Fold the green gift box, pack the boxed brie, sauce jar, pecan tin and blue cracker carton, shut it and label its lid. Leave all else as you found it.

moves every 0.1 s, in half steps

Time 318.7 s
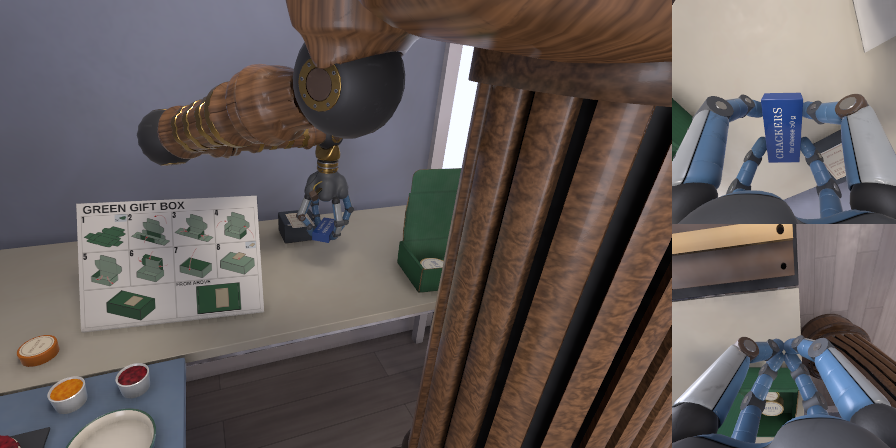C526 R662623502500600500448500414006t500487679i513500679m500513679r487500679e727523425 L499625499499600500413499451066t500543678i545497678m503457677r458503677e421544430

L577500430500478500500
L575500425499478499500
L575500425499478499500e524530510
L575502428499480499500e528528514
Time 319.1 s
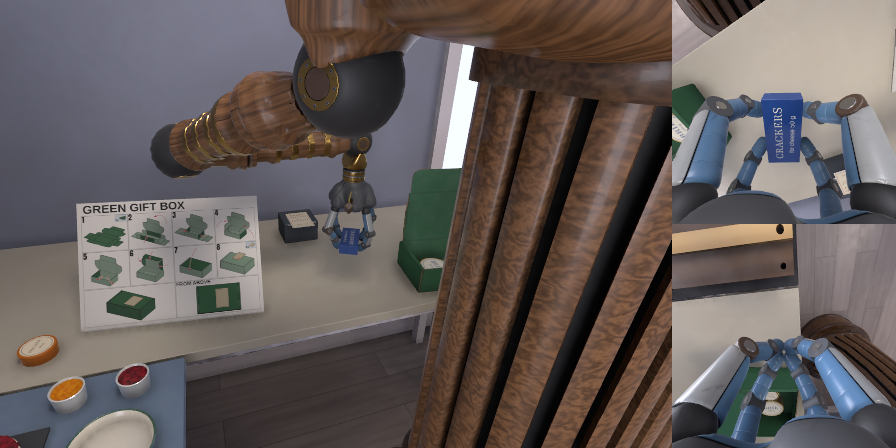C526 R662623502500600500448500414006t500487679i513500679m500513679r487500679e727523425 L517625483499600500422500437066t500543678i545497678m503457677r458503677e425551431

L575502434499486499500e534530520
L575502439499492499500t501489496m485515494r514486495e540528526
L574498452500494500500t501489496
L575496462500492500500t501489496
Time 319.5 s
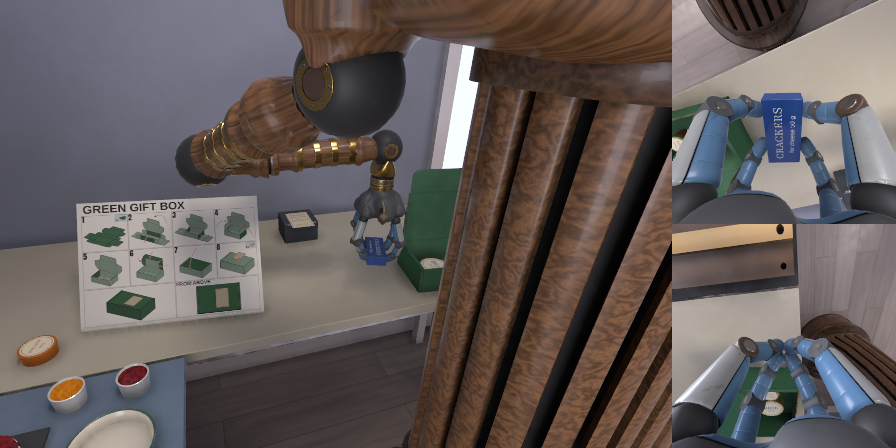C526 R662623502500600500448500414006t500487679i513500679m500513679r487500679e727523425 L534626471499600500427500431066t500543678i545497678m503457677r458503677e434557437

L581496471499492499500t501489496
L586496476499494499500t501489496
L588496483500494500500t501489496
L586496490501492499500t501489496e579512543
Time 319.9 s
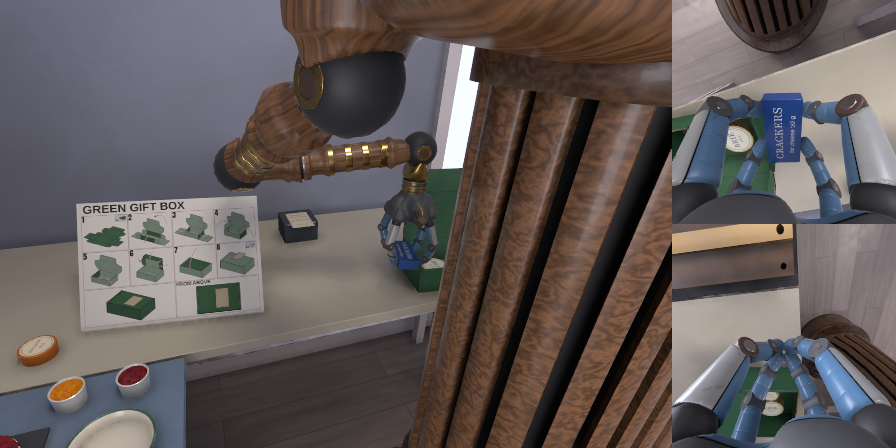C526 R662623502500600500448500414006t500487679i513500679m500513679r487500679e727523426 L553625467499600500432499427066t500543678i545497678m503457677r458503677e450563446

L588496497500490497500t501489496r514486494e580508541
L586494507501490499500t501489496
L582496517501492499500t501489496
L576498529501490499500t501489496
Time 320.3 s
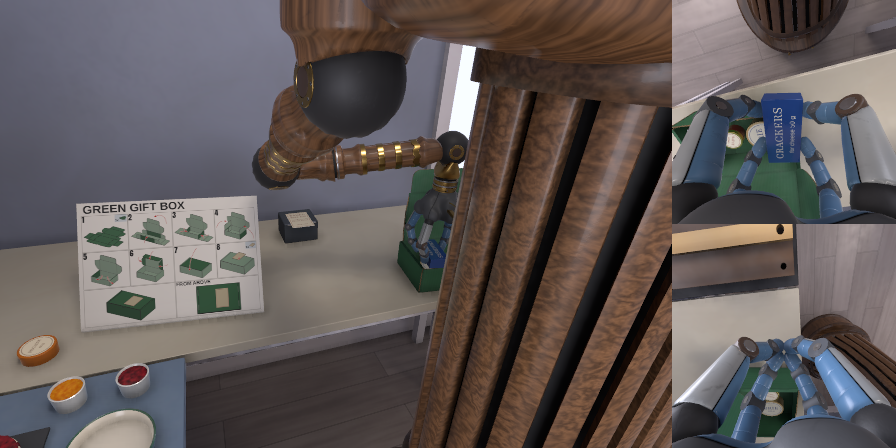C526 R662623502500600500448500414006t500487679i513500679m500513679r487500679e727523426 L573624470499600499437499422066t500543678i545497678m503457677r458503677e468564455

L566502541501490499500t501489496e568494526
L554504551501490499500t501489496e556488523
L532508564503488497500t501489496e538490516
L515512569503490497500t501489496e524492510
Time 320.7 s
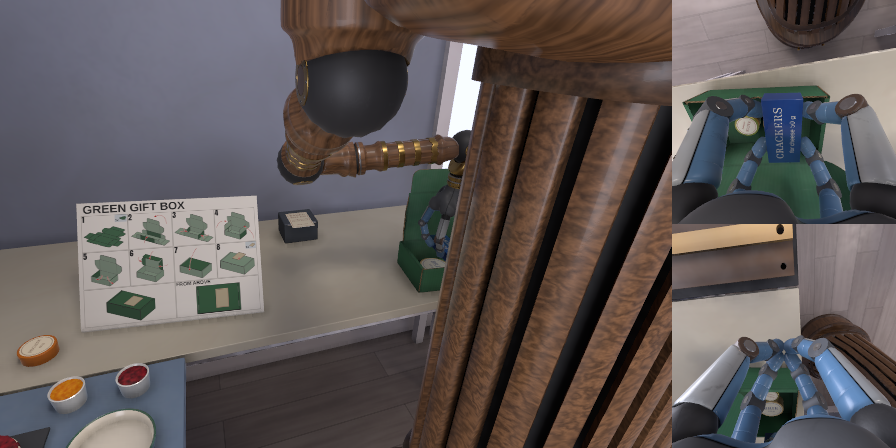C526 R662623502500600500448500414006t500487679i513500679m500513679r487500679e727523426 L583626483499600499445499417066t500543678i545497678m503457677r458503677e481563460

L500510559501492499500t501489496e513494507
L491506542501494499500t501489496e504496504
L491502523t501489496e499498501
Lt501489496e499498499
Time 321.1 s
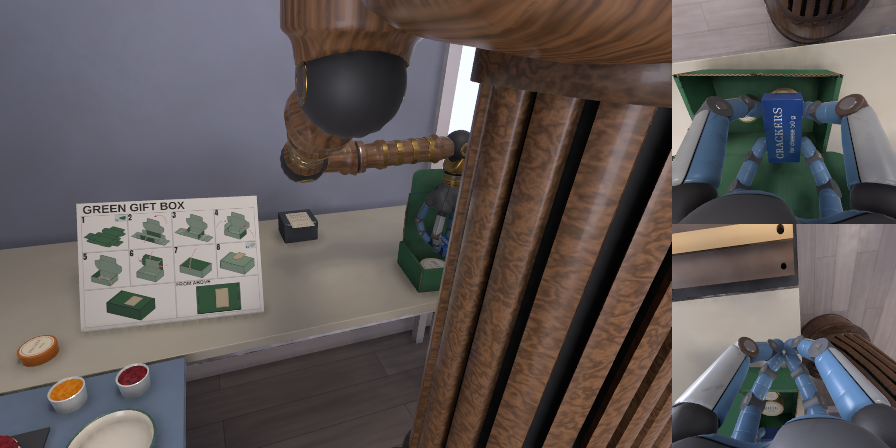C526 R662623502500600500448500414006t500487679i513500679m500513679r487500679e727523425 L583628491500600499447499415066t500543678i545497678m503457677r458503677e483562461

Lt501489496
Lt501489496
L499500499t501489496
Lt501489496
L497510500t501489496
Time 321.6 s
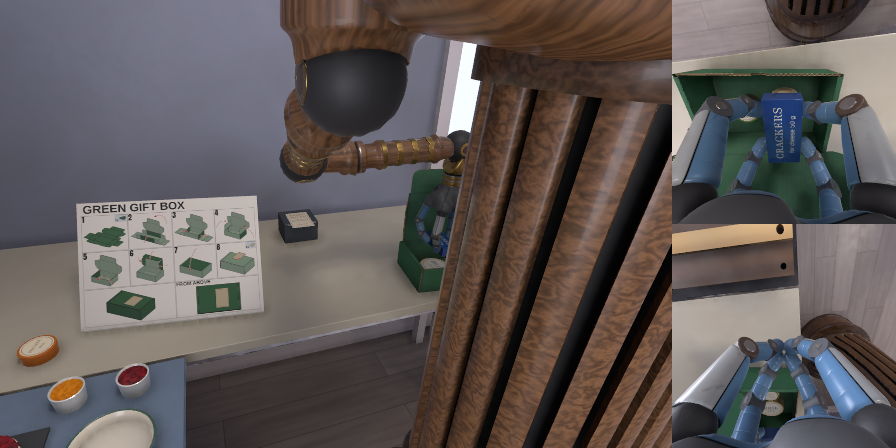C526 R662623502500600500448500414006t500487679i513500679m500513679r487500679e727523425 L583628491500600500447499415066t500543678i545497678m503457677r458503677e483562461

L496528501t501489496
L496544504501500499500t501489496
L496552504t501489496
L496550504t501489496e504514493
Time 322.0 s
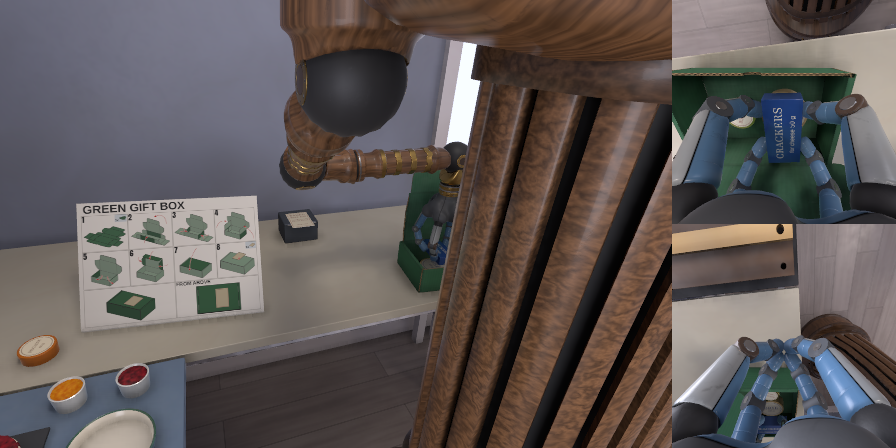C526 R662623502500600500448500414006t500487679i513500679m500513679r487500679e727523425 L582637493500600500447500415066t500543678i545497678m503457677r458503677e483566459

L496536501t501489496
L499524499t501489496
L500518497t501489496
L499512499t501489496
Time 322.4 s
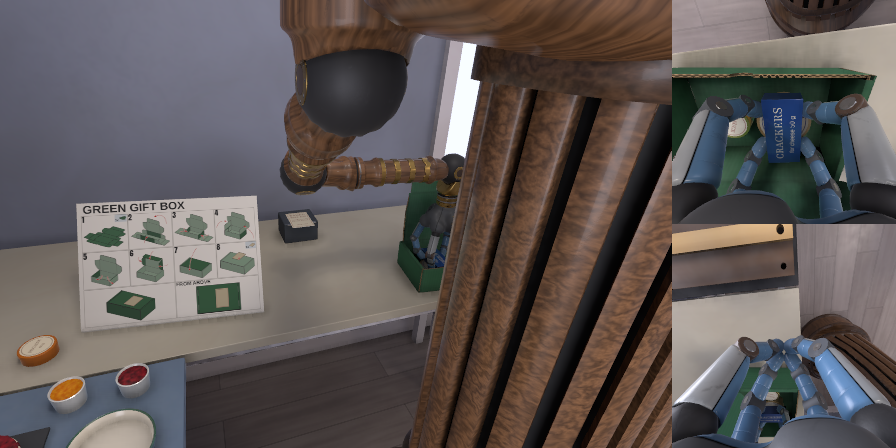C526 R662623502500600500448500414006t500487679i513500679m500513679r487500679e727523425 L582644493500600500447500415066t500543678i545497678m503457677r458503677e484568457

Lt501489496
Lt501489496
Lt501489496
Lt501489496
Lt501489496
Lt501489496
L497498497t501489496
Lt501489496
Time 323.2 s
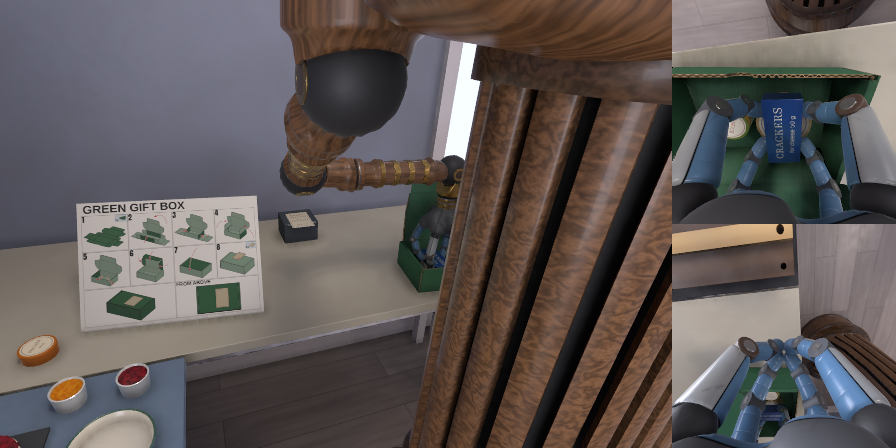C526 R662623502500600500448500414006t500487679i513500679m500513679r487500679e727523425 L581645493500600500447500415066t500543678i545497678m503457677r458503677e483568457

Lt501489496
Lt501489496
Lt501489496
Lt501492497i485505495m495512496r511495496
Lt500497499i495504499m496504499r504496499
Lt500501500i501500500m500499500r499500500
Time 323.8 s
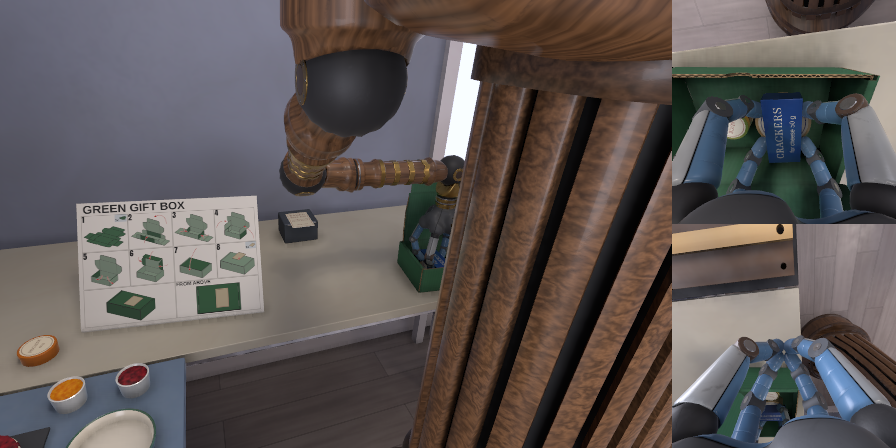C526 R662623502500600500448500414006t500487679i513500679m500513679r487500679e727523425 L581645493500600500447500415068t500544678i546496678m504456678r457504677e483568457

Lt500501500i501501500m500499500r499499500
Lt500502500i502502500m499498500r498499500
Lt500502500i502502500m499498500r497498500
Lt500506500i506503500m498494500r493497500
Lt500514501i513504500m497486501r485496501
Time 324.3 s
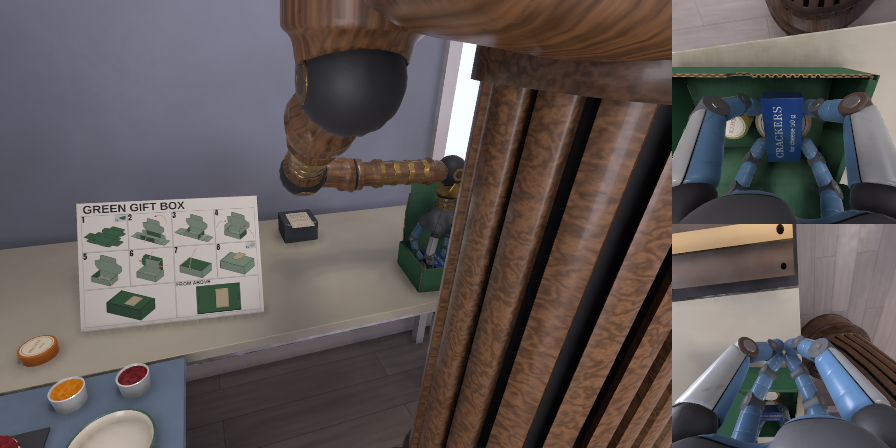C526 R662623502500600500448500414006t500487679i513500679m500513679r487500679e727523425 L581645493500600500447500415078t500549678i551497678m503452678r452502678e483568457

Lt500519501i519504500m497481501r480497501
Lt500514501i512502500m498486501r486498501
Lt500506500
Lm499498500
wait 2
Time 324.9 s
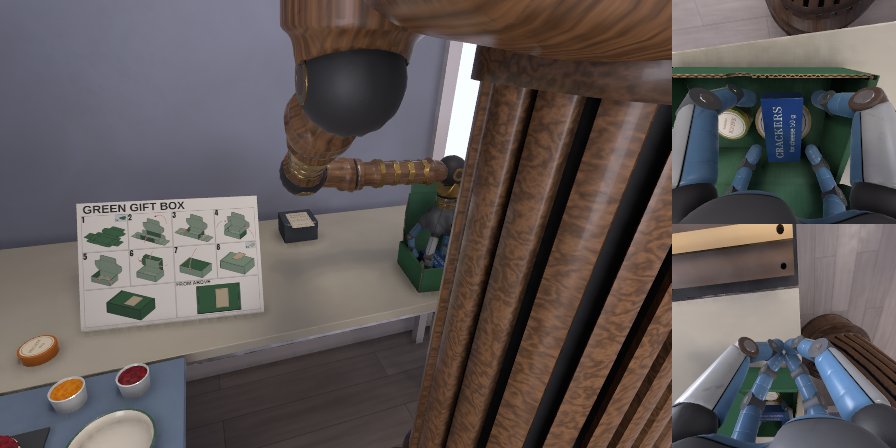C526 R662623502500600500448500414006t500487679i513500679m500513679r487500679e727523425 L581645493500600500447500415109t500565679i565500678m500436679r436500679e483568457

L499494496
L500480494
L500462494
L501436490e500474517
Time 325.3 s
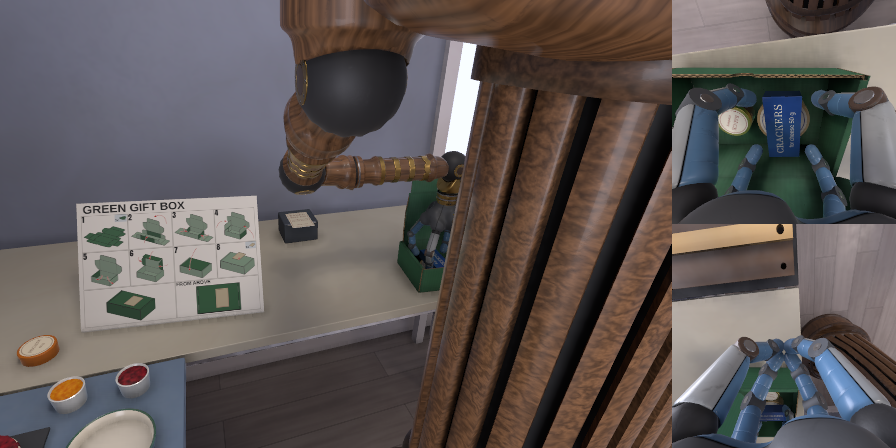C526 R662623502500600500448500414006t500487679i513500679m500513679r487500679e727523425 L582641493500600500447500415109t500565679i565500678m500436679r436500679e483567458

L503420483e501466521
L511438463
L516468439
L504488425
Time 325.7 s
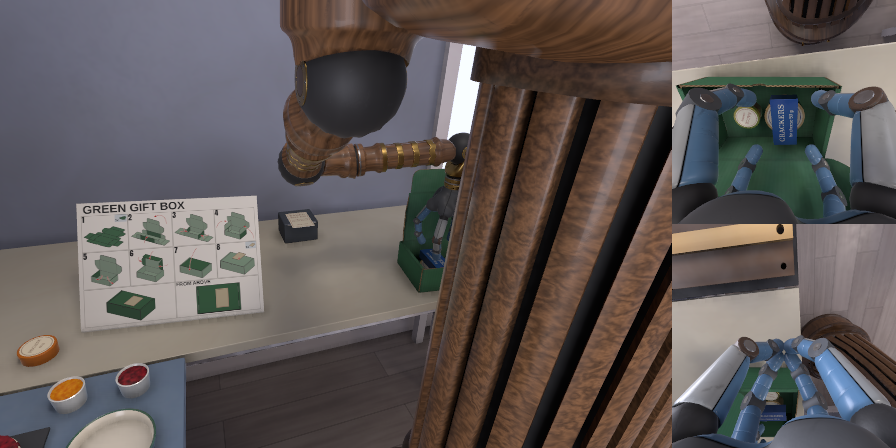C526 R662623502500600500448500414006t500487679i513500679m500513679r487500679e727523425 L584628485500600501447501415109t500565679i565500678m500436679r436500679e482564460

L488494425
L461496435e463512483
L438498446e445508479
L420498459e431508470
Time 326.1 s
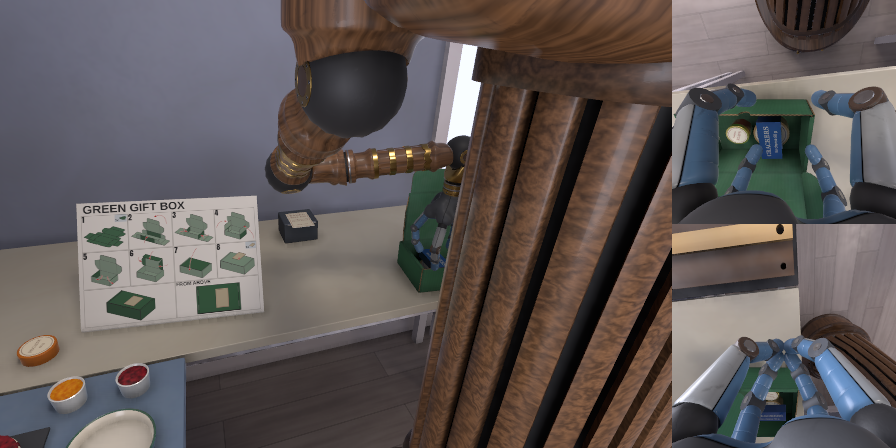C526 R662623502500600500448500414006t500487679i513500679m500513679r487500679e727523426 L576627471501600501447501415109t500565679i565500678m500436679r436500679e473567455

L411498467e422506464
L410498471e421500463
L411498476e424496460
L411498479e424494457
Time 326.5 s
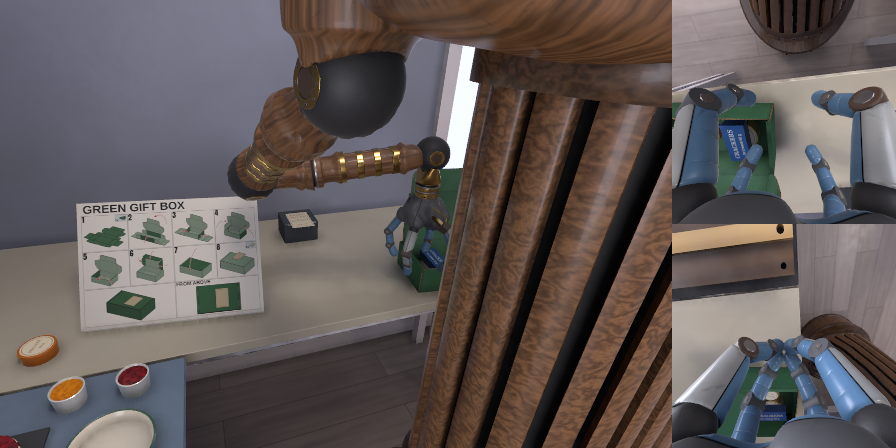C526 R662623502500600500448500414006t500487679i513500679m500513679r487500679e727523425 L557627465501600501447501415109t500565679i565500678m500436679r436500679e454568446

L408498479e424492452
L405500476e421488446
L401498471e417482439
L398498466e417482430
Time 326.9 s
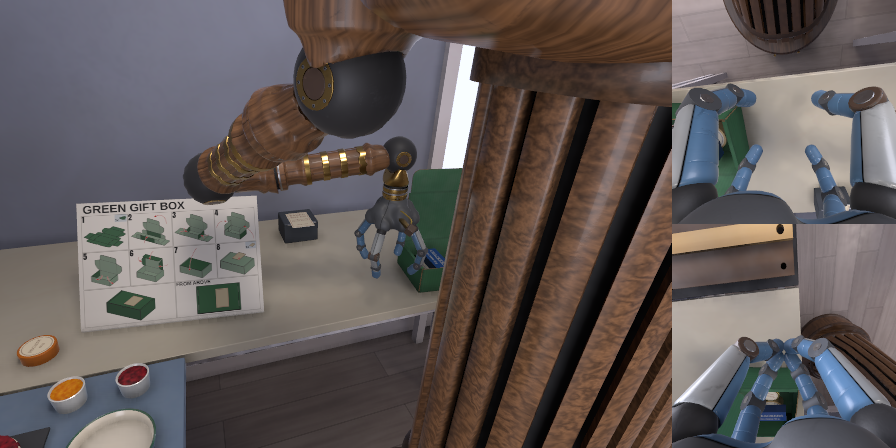C526 R662623502500600500448500414006t500487679i513500679m500513679r487500679e727523425 L536626459501600501447501415109t500565679i565500678m500436679r436500679e435565432

L400500462e418478423
L401502460
L400502459
L400504459
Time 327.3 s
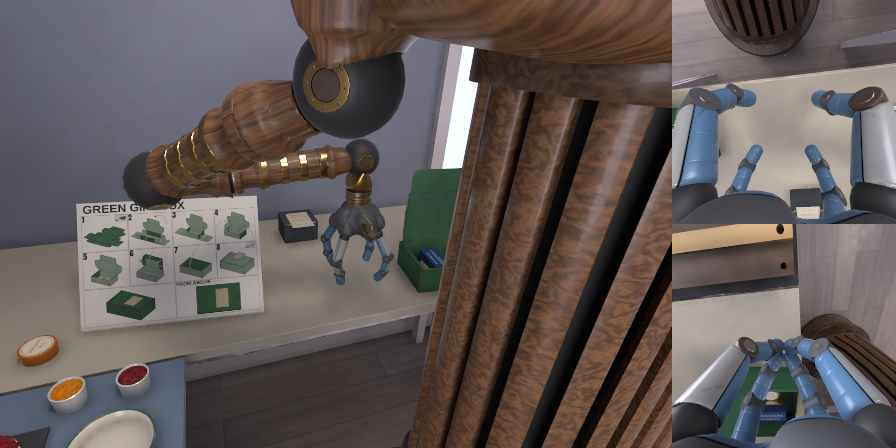C526 R662623502500600500448500414006t500487679i513500679m500513679r487500679e727523425 L514627451501600501447501415109t500565679i565500678m500436679r436500679e416560412

L401504460
L401504460e441454401
L401504460e447448398
L401504460
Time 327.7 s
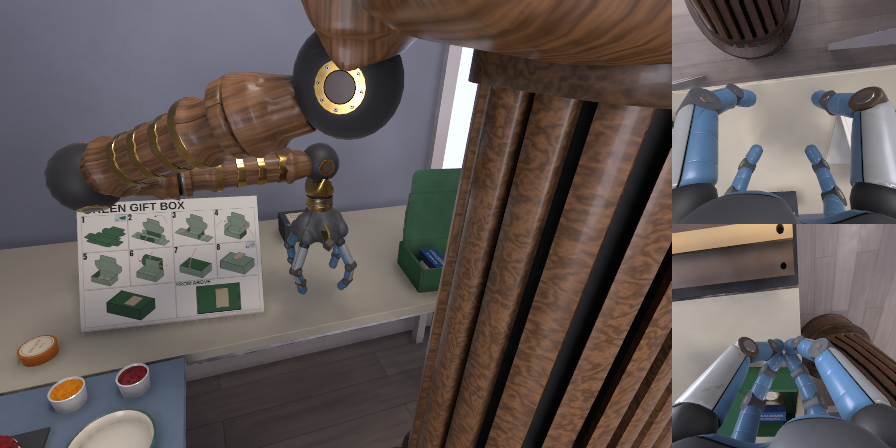C526 R662623502500600500448500414006t500487679i513500679m500513679r487500679e727523425 L492628442501600501447501415109t500565679i565500678m500436679r436500679e403551388

L401504460
L401502460499500501500
L400500462
L400500464499502501500
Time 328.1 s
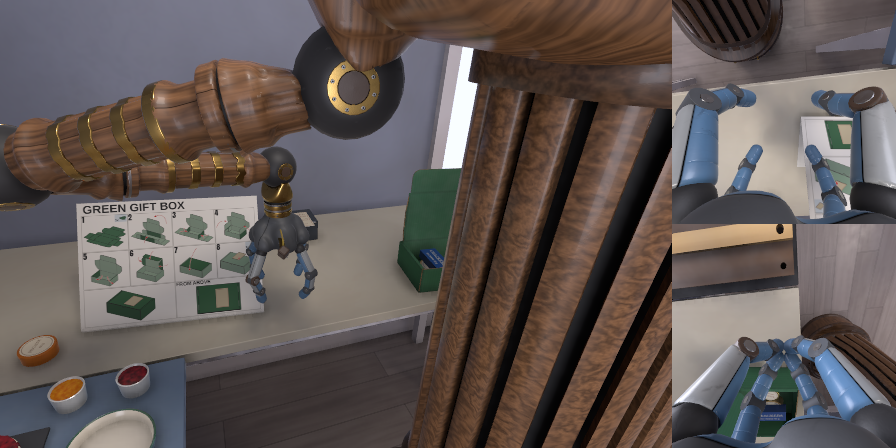C526 R662623502500600500448500414006t500487679i513500679m500513679r487500679e727523425 L470629433500600500447500415109t500565679i565500678m500436679r436500679e396539362

L398500466500504500500
L398498466500504500500e497436412
L398496466501504501500
L400496467501504501500
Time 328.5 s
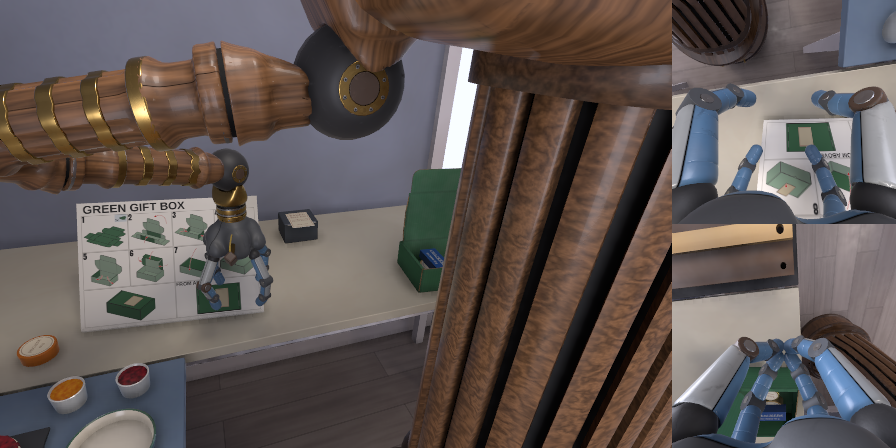C526 R662623502500600500448500415006t500487679i513500679m500513679r487500679e727524425 L447628426500600500444501417109t500565679i565500678m500436679r436500679e396525341

L400498467499504501500
L400498467499504501500
L400496467500504500500
L400496467501506501500
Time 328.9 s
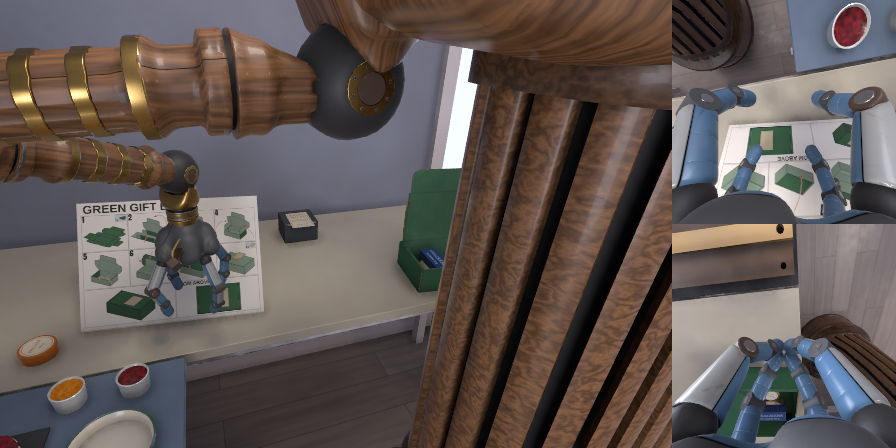C526 R662623502500600500448500414006t500487679i513500679m500513679r487500679e727524426 L425628419501600500441500419109t500565679i565500678m500436679r436500679e399516327

L400498467501508501500e513466465
L400498470500514500500e509468475
L400498473499520501500e506472486
L398500474500524503500e506480486
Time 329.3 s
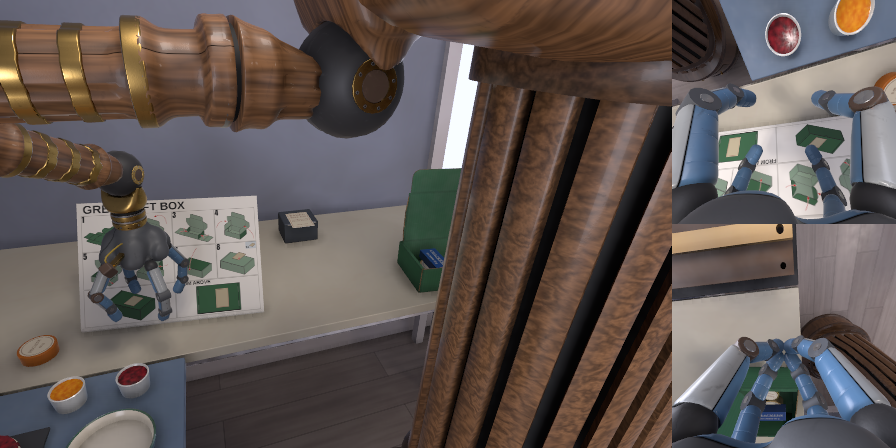C526 R662623502500600500448500414006t500487679i513500679m500513679r487500679e727523426 L402628412501600500432500426109t500565679i565500678m500436679r436500679e401508320

L398500474501526501500e506488486
L398500474501526501500e503492494
L398500474500526503500e500496500
L400502473500526503500e499506504
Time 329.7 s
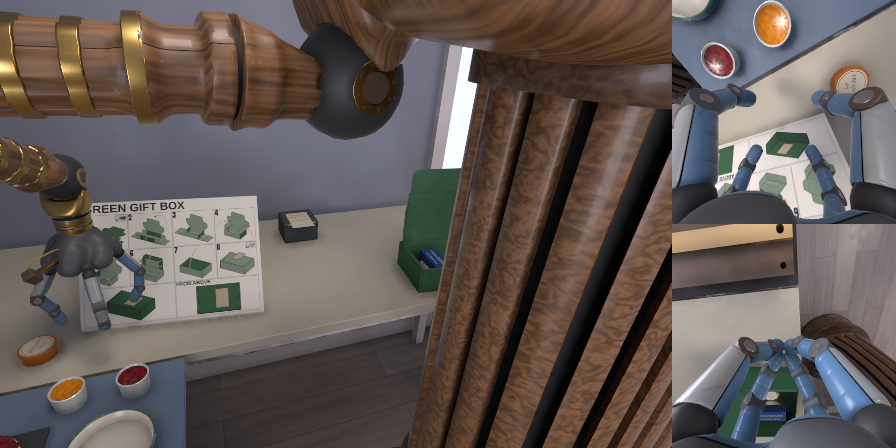C526 R662623502500600500448500414006t500487679i513500679m500513679r487500679e727524426 L379628407501600500419501442109t500565679i565500678m500436679r436500679e402507319

L398502474500526503500e497510506
L400508478500524500500e493518516
L402514481500524503500e493522521
L417518484500520503500e491526523
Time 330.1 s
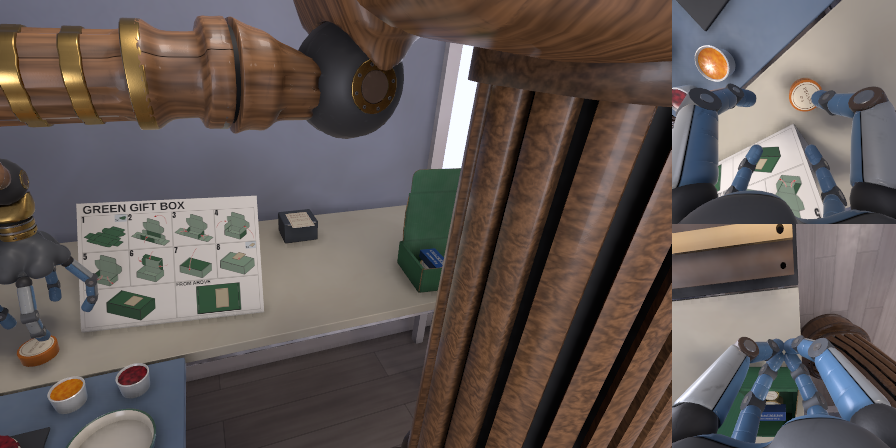C526 R662623502500600500448500414006t500487679i513500679m500513679r487500679e727523426 L356630402501600500409501459109t500565679i565500678m500436679r436500679e400511322

L438514489500514503500
L469506494500508503500
L494500497
hold
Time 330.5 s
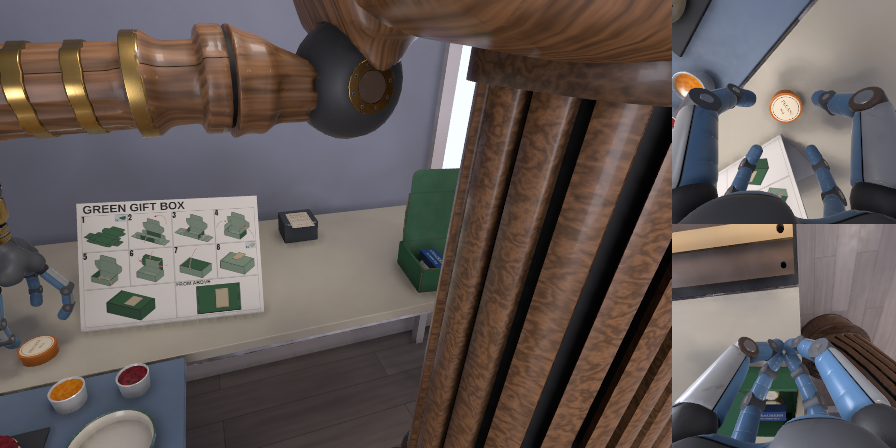C526 R661623502500600500448500414006t500487679i513500679m500513679r487500679e727523426 L347633400501600500406501465109t500565679i565500678m500436679r436500679e400514324

hold
L501498499
hold
hold
L503498500
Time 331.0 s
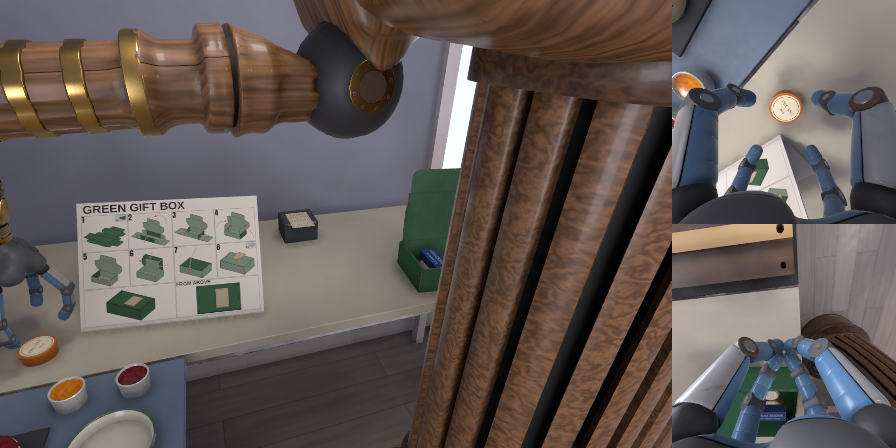C526 R662623502500600500448500414006t500487679i513500679m500513679r487500679e727523426 L347633400500600500406500465109t500565679i565500678m500436679r436500679e400514324

hold
hold
hold
L500516500t500495500i495500500m500505500r505500500
L500536503
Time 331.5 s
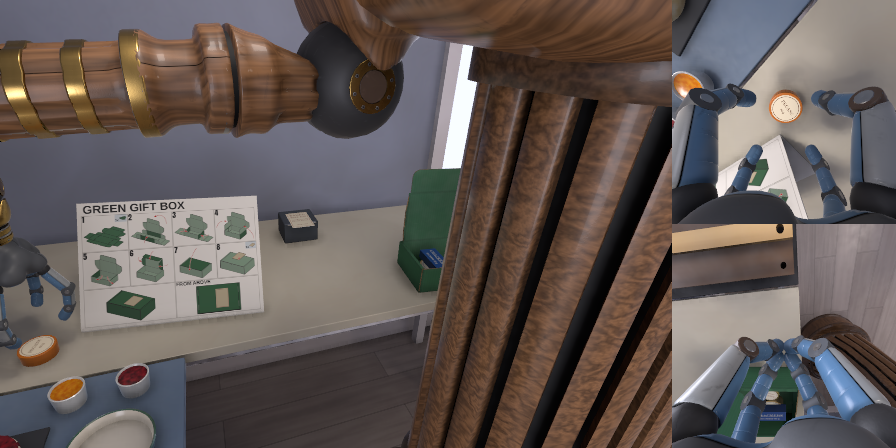C526 R662623502500600500448500414006t500487679i513500679m500513679r487500679e727523426 L347634401500600500406500465108t500564679i564500678m500436679r436500679e400515324

L501552504t500495500m500505500r505500500
L499556504t500495500i495500500m500505500r505500500e496534521
L500554503t500495500m500505500r505500500
L501546499t500495500i496500500m500505500r505500500
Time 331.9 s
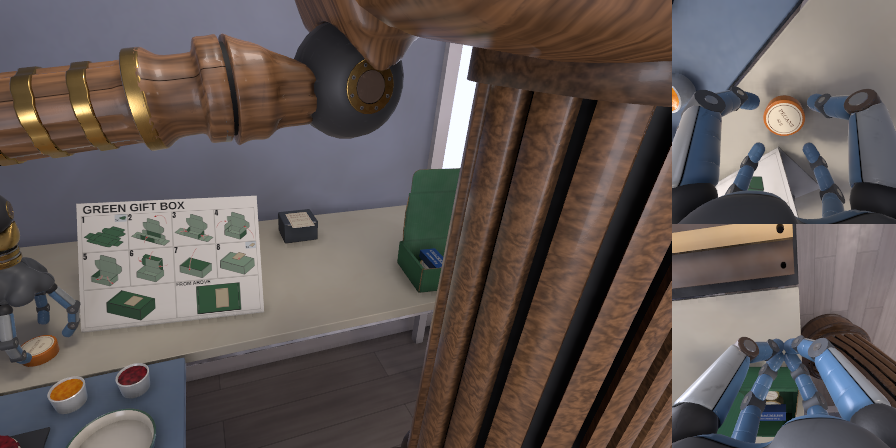C526 R662623502500600500448500414006t500487679i513500679m500513679r487500679e727523426 L347647402501600500406501465095t500557679i558500679m500443679r443500679e399523328

L503536497t500495500i496500500m500505500r505500500
L501526499t500495500i496500500m500505500r505500500
L501512499t500495500i496500500m500505500r505500500
L501502499t500495500i496500500m500505500r505500500
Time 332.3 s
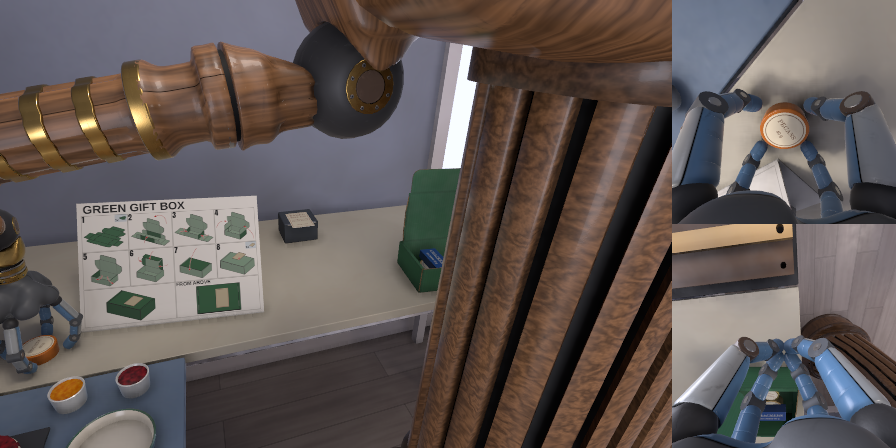C526 R662623502500600500448500414006t500487679i513500679m500513679r487500679e727523426 L347653402500600500406500465082t500550679i554500678m500448679r449500679e399528330

Lt500495500i496500500m500505500r505500500
Lt500495500i496500500m500505500r505500500
Lt500495500i496500500m500505500r505500500
Lt500495500i496500500m500505500r505500500
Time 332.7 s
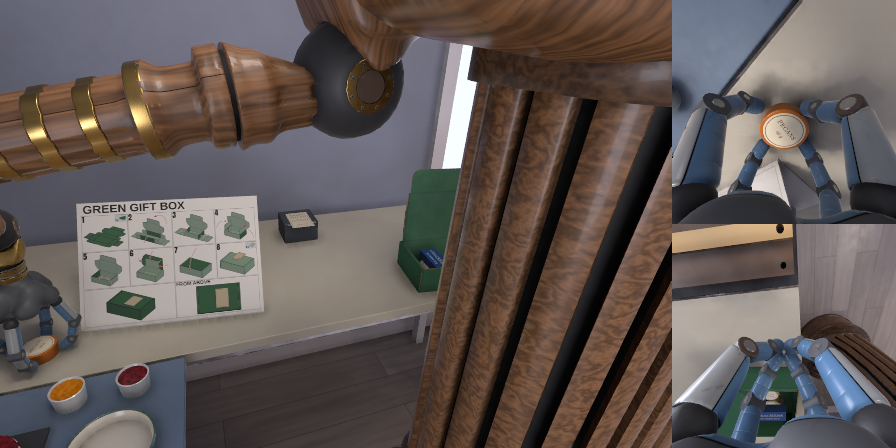C526 R662623502500600500448500414006t500487679i513500679m500513679r487500679e727523426 L347653402500600500406500465071t500544679i549500678m500454679r454500679e399528329

Lt500495500i496500500m500505500r505500500
Lt500498500i496500500m500505500r505500500
Lt500501500i496500501m500500499r500501500
Li496500501
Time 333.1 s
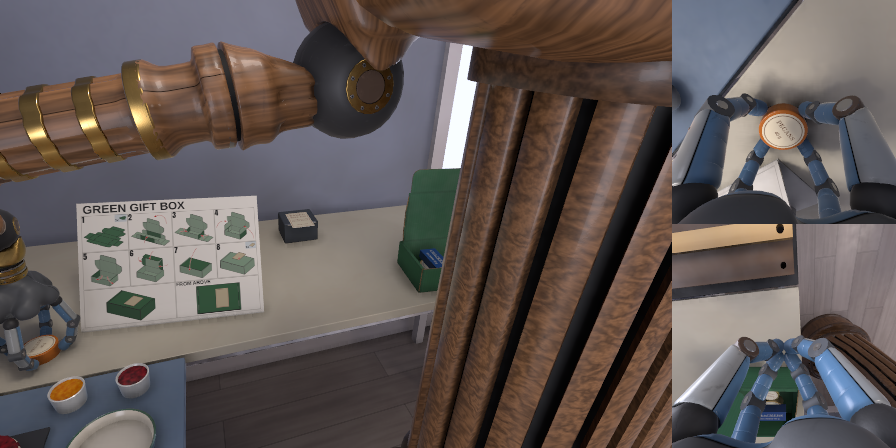C526 R662623502500600500448500414006t500487679i513500679m500513679r487500679e727523426 L347653402500600500406500465067t500543679i545500679m500456680r458500679e399528329

Li495500500m500500499
Lt500498499i498500499m500502499r502500499
Lt500492498i491500497m500510498r510499497
Lt500487495i484500493m500517494r518499493
L501496499t500485494i479500491m500521492r522500491
L501488499m500521492
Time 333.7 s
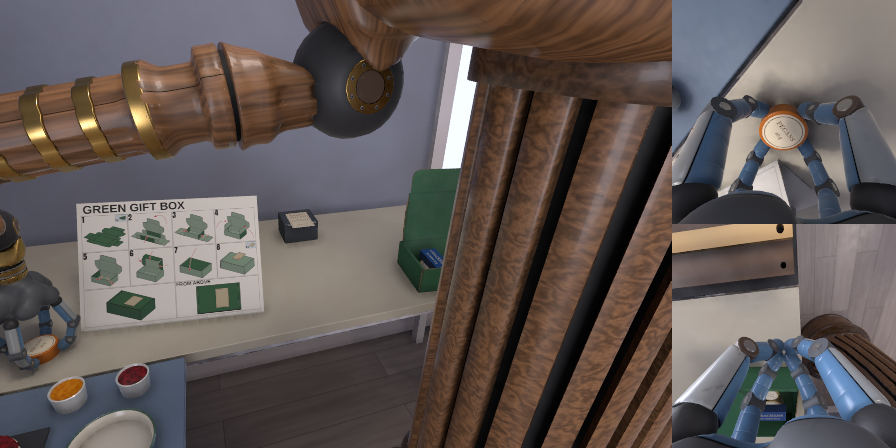C526 R662623502500600500448500414006t500487679i513500679m500513679r487500679e727523426 L347653402500600500406500465063t500541678i542500678m500458678r459500678e399528329

L503474497
L507448496r521500492e497458489
L514424494
L528416497500496500500
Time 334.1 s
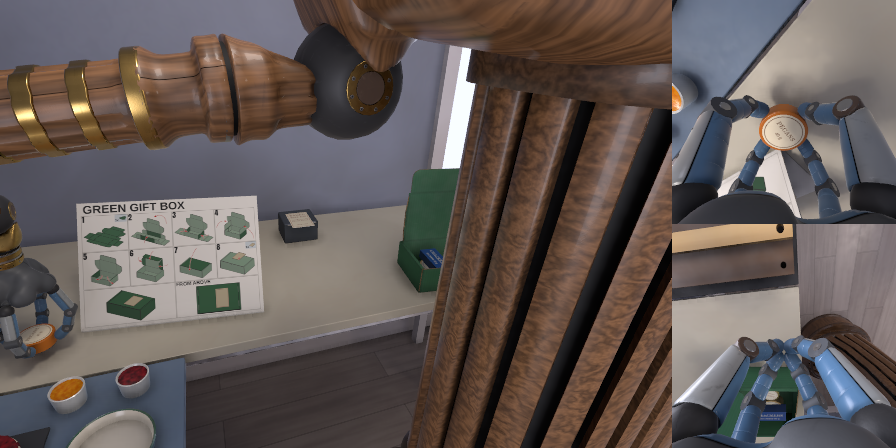C526 R661623502500600500448500414006t500487679i513500679m500513679r487500679e727523426 L348643401500600500406500465063t500541678i541500678m500458678r459500678e399520326

L547422502500492500500
L569438507499484499500e507446476
L589454513500478497500e507452482
L598468519501476499500e507466484
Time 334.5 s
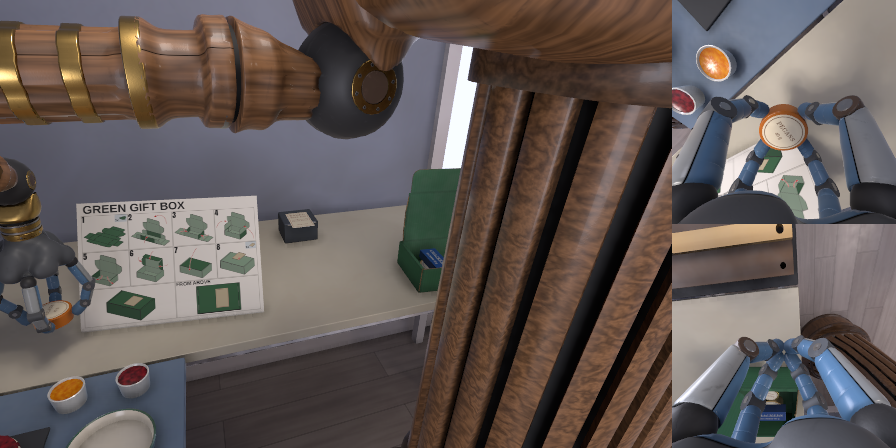C526 R662623501500600500448500415006t500487679i513500679m500513679r487500679e727523426 L363629403499600500411499454063t500541678i541500678m500458678r459500678e401508320

L600478522501474499500e506478489
L605488523500474497500e501492499
L603494524500474497500e497494508
L605500526500474497500
